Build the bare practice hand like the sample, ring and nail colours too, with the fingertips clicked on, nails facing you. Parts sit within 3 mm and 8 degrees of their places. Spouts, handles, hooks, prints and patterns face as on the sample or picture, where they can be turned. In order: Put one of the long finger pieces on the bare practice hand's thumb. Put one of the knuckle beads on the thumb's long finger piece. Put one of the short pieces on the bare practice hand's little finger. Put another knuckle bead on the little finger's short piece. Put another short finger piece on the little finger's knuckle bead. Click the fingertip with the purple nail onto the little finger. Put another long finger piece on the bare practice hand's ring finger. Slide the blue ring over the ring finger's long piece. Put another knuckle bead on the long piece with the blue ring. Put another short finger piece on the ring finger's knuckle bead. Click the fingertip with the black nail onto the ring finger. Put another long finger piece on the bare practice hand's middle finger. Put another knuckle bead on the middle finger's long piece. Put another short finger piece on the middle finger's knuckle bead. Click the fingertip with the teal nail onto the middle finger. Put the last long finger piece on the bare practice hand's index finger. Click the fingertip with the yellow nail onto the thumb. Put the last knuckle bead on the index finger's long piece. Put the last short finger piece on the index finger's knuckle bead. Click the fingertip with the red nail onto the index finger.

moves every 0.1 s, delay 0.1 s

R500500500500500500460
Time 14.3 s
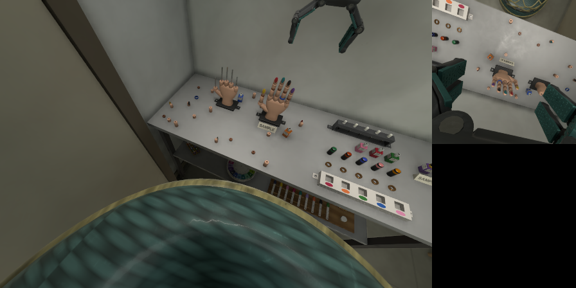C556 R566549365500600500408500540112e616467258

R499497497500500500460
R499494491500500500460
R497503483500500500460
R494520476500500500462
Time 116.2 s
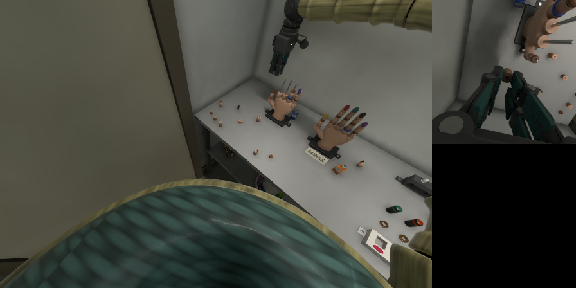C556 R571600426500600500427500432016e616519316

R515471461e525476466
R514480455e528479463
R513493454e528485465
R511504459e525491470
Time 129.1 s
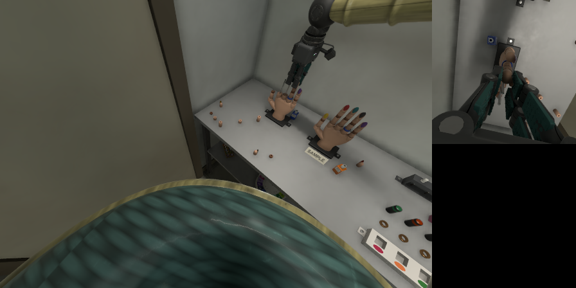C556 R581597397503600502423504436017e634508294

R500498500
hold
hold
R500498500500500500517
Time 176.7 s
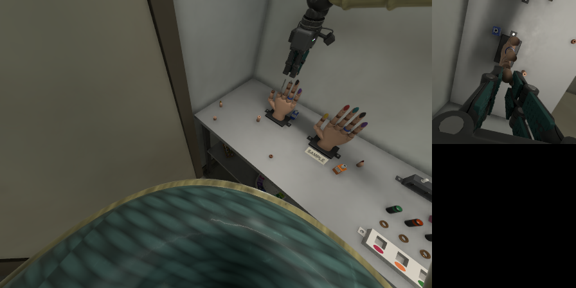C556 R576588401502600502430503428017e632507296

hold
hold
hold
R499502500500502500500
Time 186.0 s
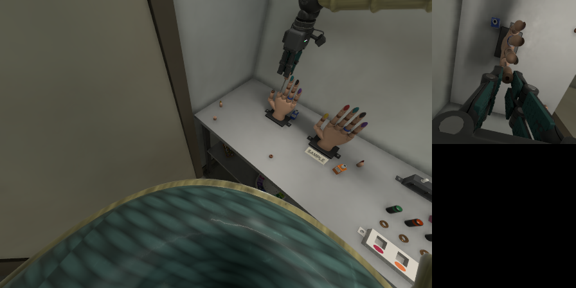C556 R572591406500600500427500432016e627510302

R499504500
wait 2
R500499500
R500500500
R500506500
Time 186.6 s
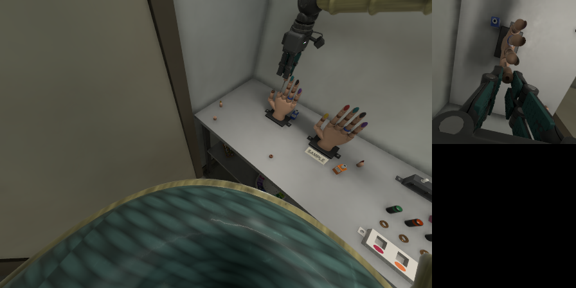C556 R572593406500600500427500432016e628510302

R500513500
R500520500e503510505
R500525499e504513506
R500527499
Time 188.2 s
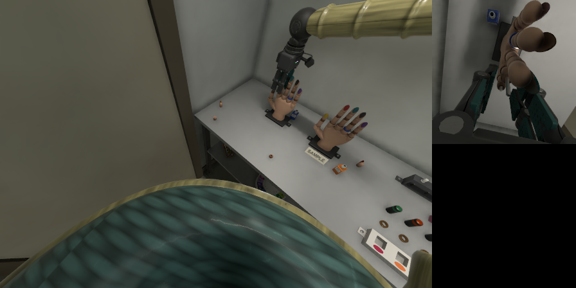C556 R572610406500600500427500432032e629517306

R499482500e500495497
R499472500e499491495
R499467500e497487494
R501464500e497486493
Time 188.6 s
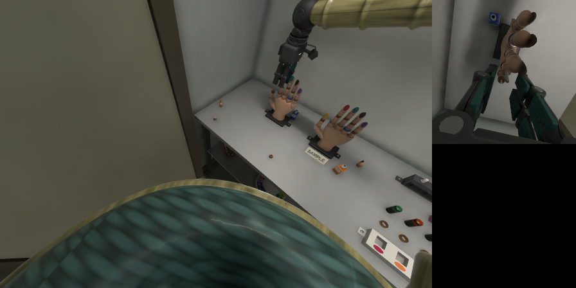C556 R572601406500600500427500432032e628515304

R499464500e496486494
R493471502500502500500e492488499
R486480505500506500504e487491504
R481493507499511500500e483494509
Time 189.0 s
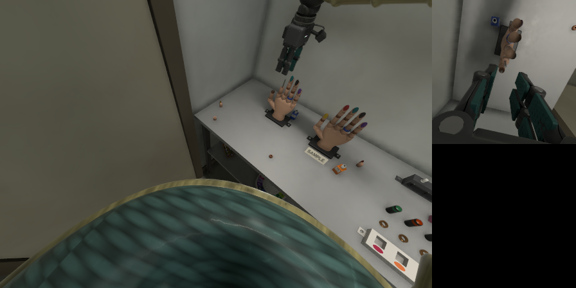C556 R570587407500600500425500434032e626509302

R478503507499516500500e481495512
R478510507500518499500e482497512
R478512506501518499500
R479513505500518500500
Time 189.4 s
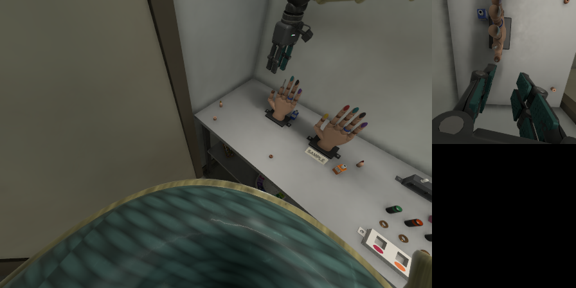C556 R561589410500600500412500453036e619507306

R480514505500519500500
R480516506500519500500
R480516506501518500500e485502511
R482516505501518500500
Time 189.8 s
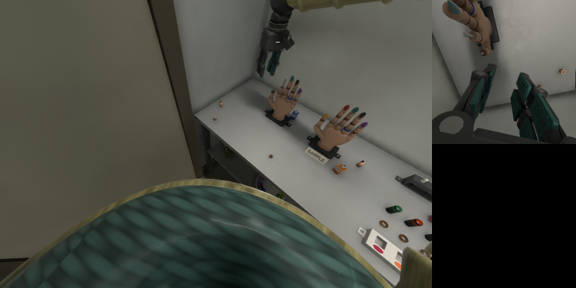C556 R552595412500600500402500480036e610505311

R482516505500518500500
R482517505500518500500
R481517505500518500500
R483517505500518500500
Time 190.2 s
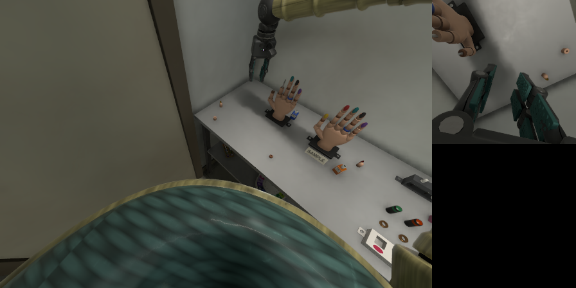C556 R544603414500600500400500507036e603506316

R483517505501518500500e484505510
R482517505501518500500
R482517506500518500500
R482517506500518500500
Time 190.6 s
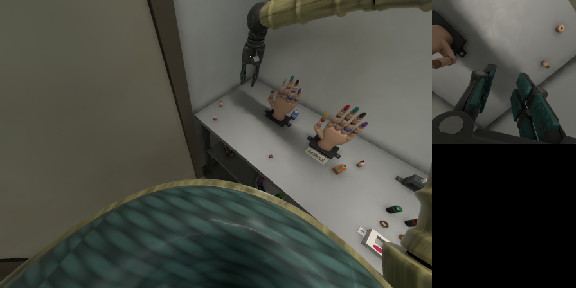C556 R536610416500600500406500534036e595508320

R482517506500518500500
R483517505500518500500
R482517505501518500500e482506509
R482516506501518500500
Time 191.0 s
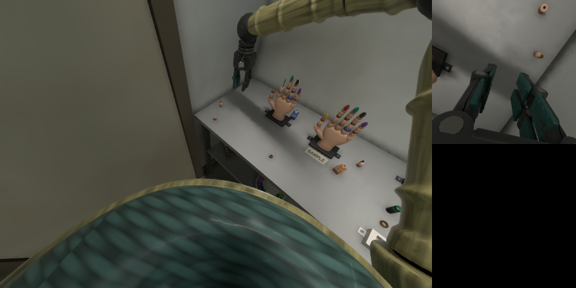C556 R529618419500600499419501559036e585509325

R482516505500518500500
R482517504500518500500
R482517504501518500500
R484518503501519500500
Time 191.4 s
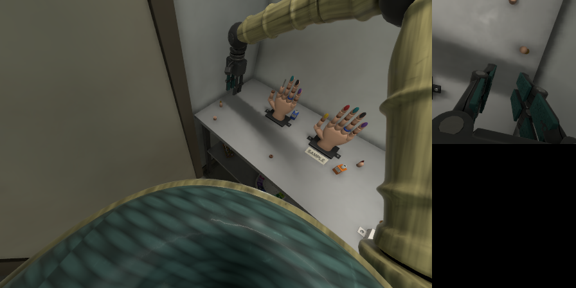C556 R521625421500600500438500579036e576512328

R485519503500517500500e483509507
R490518502500510500500e490511507
R495516501500504500500
R499508500
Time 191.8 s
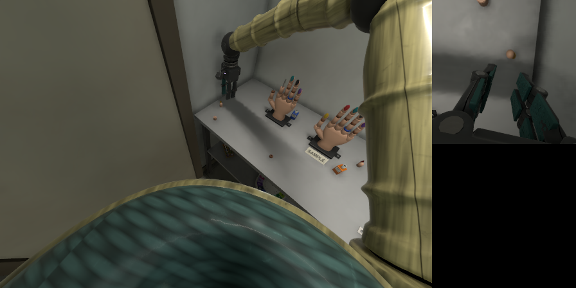C556 R515633422500600500455500589036e568516331

hold
hold
hold
R495507498
R490514495500499500500
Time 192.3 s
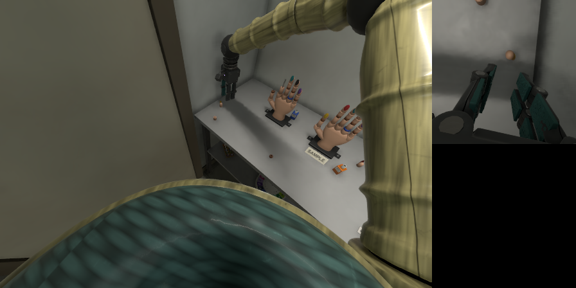C556 R515634422500600500456500590036e567517332

R487521494500498500500
R488522495
R492521496e496511505
R496516498
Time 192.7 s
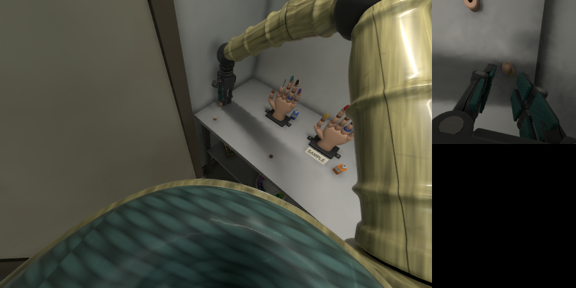C556 R510642420500600500454500589036e564520334

R499508499
hold
hold
hold
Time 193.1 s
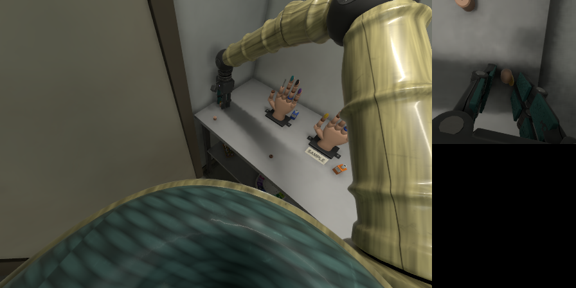C556 R510647420500600500454500589036e563523335

R500500500500500500464
hold
hold
hold
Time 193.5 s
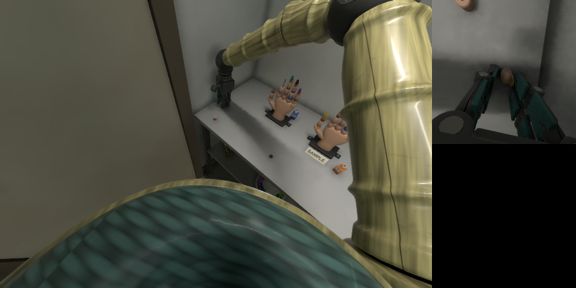C556 R510647420500600500454500589020e563523335

R499499500
R499492499
R501484498500499500500
R506479494500494500500
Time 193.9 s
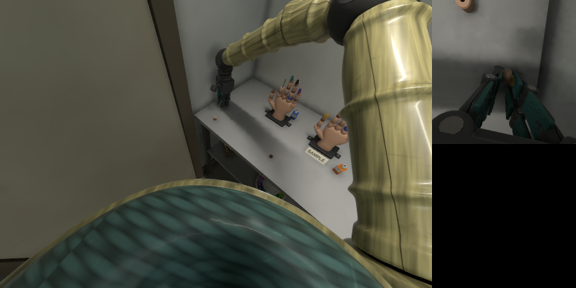C556 R509645419500600500454500589017e563522335

R510479490500488500500
R515480489500484500500e523486490
R518483489500482500500e528489490
R520483492500482500500
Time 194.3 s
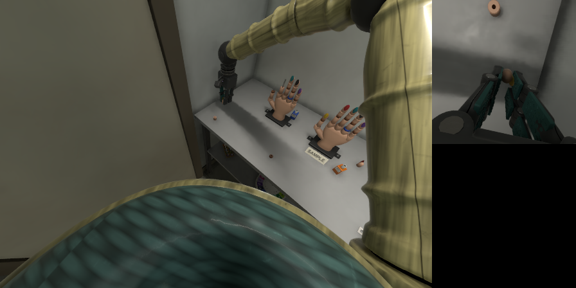C556 R513637416500600500441500581017e569515331

R519483495500481500500
R519482497499481499500
R520481498500481499500
R519480499500481500500e524497492
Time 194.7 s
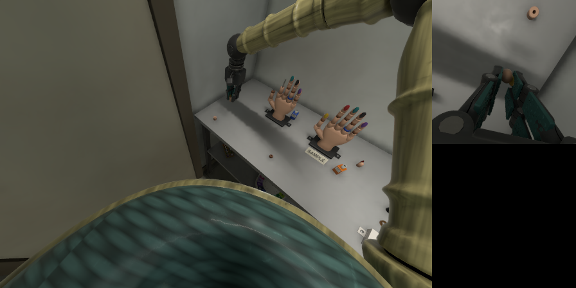C556 R522629413501600501420500561017e580511327

R518480500500481500500e523499492
R518481501500482499500e520498492
R517480501500481499500
R517479500499481499500
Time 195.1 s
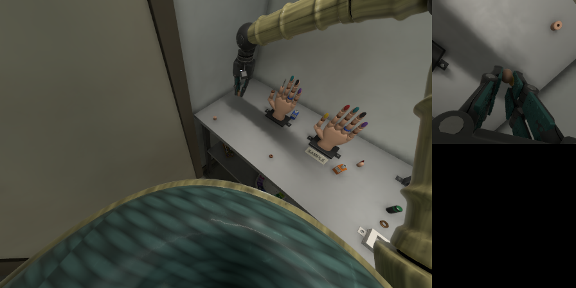C556 R530621413501600501407500536017e590510323

R518479501500481500500
R518480501500481500500
R517480501500481499500e518501492
R517480500500482499500
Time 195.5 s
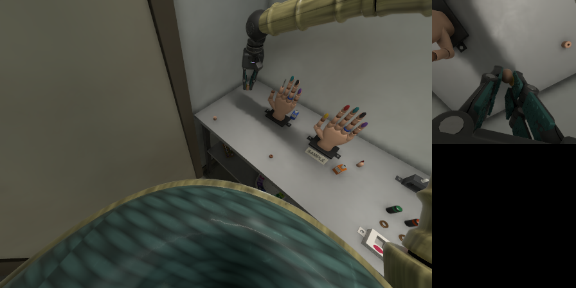C556 R538612414501600502400501507017e598508320

R518481500499482499500
R519481500500481500500
R519482499500481499500
R520482498500481499500e518500491
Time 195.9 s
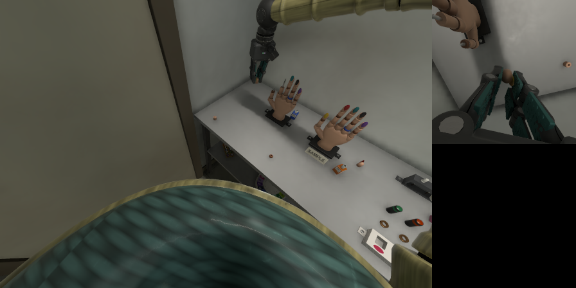C556 R546603414502600502402502479017e605508316

R520482498499481499500e518502491
R522485498499482499500e517502491
R522487497500482500500e518502490
R524491497500483500500e518503490
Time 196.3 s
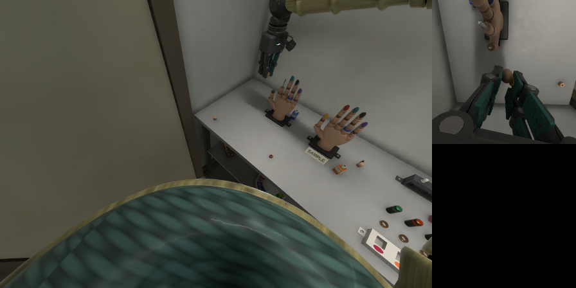C556 R555596413502600502412503452017e613509312

R525496497500486499500e517505492
R518509499500492499500
R510520501
R504527501
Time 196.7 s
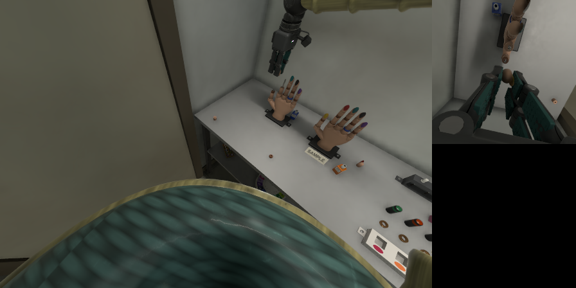C556 R565595412502600503424504435017e620511308

R501528500500500500500
R500524499e503512505
R499518500
R499510500
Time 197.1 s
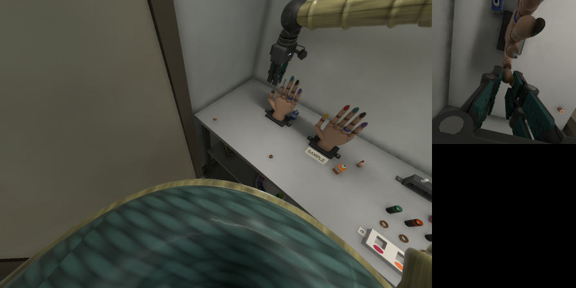C556 R566606412503600502424504435017e621515310

hold
hold
hold
R500502500
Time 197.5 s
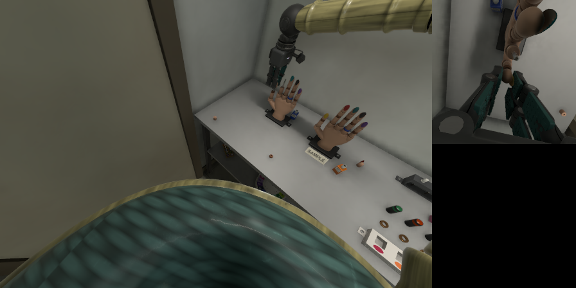C556 R566609412503600503424504435017e621516311

R499504500
R499505500500501500500
R500505500
R500505500
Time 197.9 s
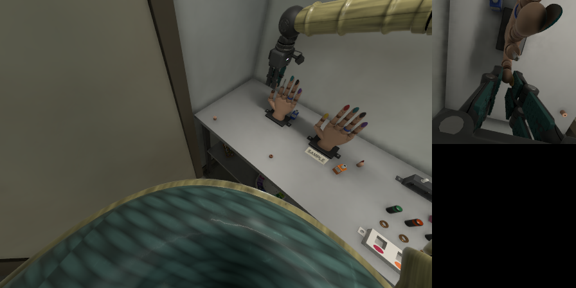C556 R566610412503600502424504436017e621517311

R500505500
hold
hold
R500504499
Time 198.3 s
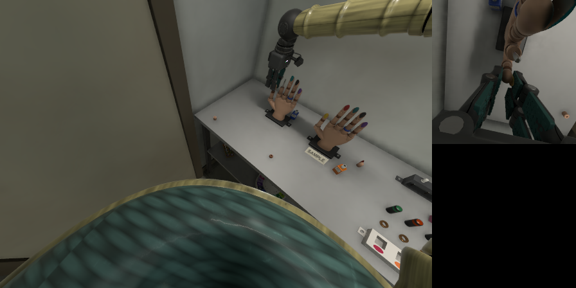C556 R566612413503600502423504436017e621517312

R500507499
R500509500
R500511500
R500513499
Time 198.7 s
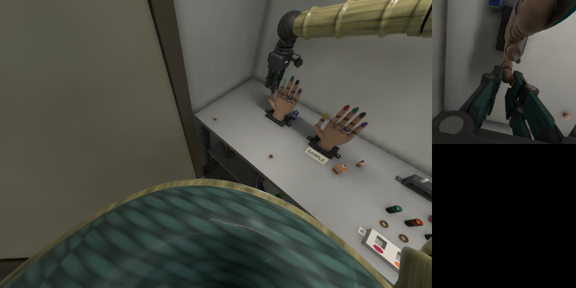C556 R566613413503600503423504436017e621518312

R500514499
R500514499
hold
hold
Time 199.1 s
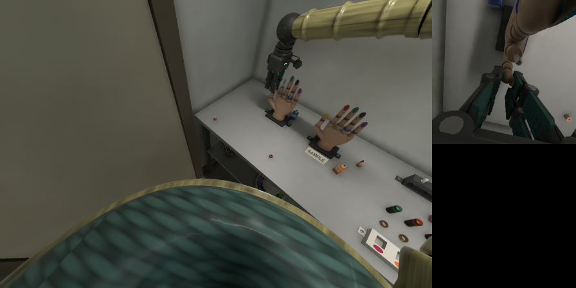C556 R566614413503600503423504436017e620518313

R500507499e505507501
R500504499
R500501499
R500499499
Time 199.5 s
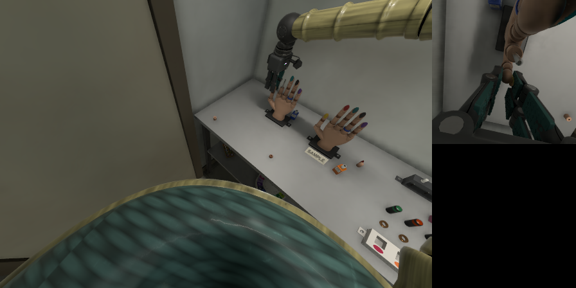C556 R566614412503600503423504436017e621519313

R500498499
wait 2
R500499499499500500517
R500498499
R500491499
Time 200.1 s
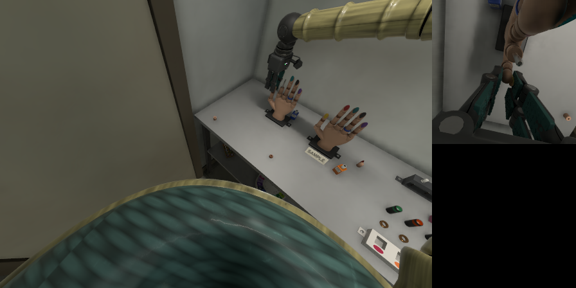C556 R566614412502600502424503436017e622519312

R499481500
R499471500e499489494
R499464500e499487492
R498462499e498485492
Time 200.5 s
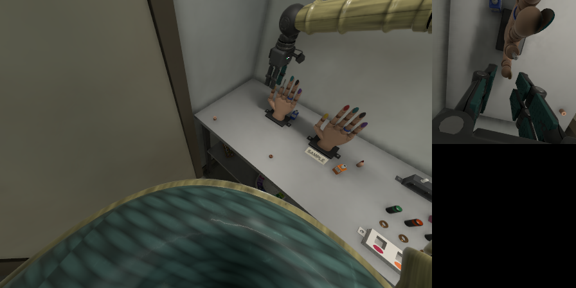C556 R566607412502600502423503436034e621516311

R494463495e497483491
R486472480e501481486
R480486464e506481481
R483503454e512485479
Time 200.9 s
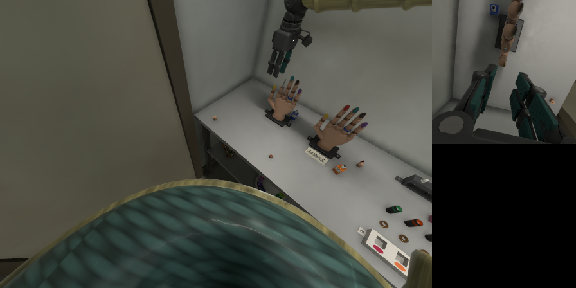C556 R563592408502600502423503436034e621508306

R490518451499500501500e517491479
R495529452e519497481
R497533454e519501483
R498535454499500501500e517503486
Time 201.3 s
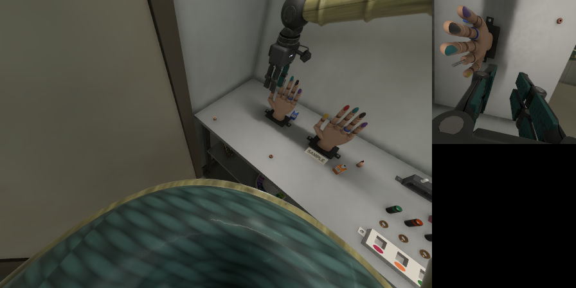C556 R558598388502600502424503436034e627503297

R498535455e515503488
R497534456499500501500e513504490
R496534456e510504492
R495534456499500501500e508504494
